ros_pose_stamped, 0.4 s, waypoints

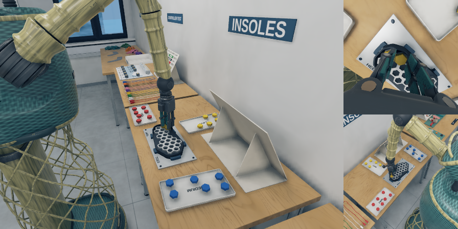R 611 -116 73, -1 0 -100, 47 -88 0, 33. Base. Camera 329 -1034 641, 28 84 -47, 94 -34 -4
pose: {position: {x: 0.6108, y: -0.1158, z: 0.0731}, orientation: {x: -0.970, y: -0.244, z: 0.005, w: 0.001}}
gripper: {position: 0.0335}
base: {forward: 0.0000, left: 0.0000, turn_left: 0.000}

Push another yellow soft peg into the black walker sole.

pose: {position: {x: 0.6109, y: -0.1160, z: 0.0764}, orientation: {x: -0.970, y: -0.244, z: 0.004, w: -0.002}}
gripper: {position: 0.0129}
base: {forward: 0.0001, left: 0.0000, turn_left: 0.000}
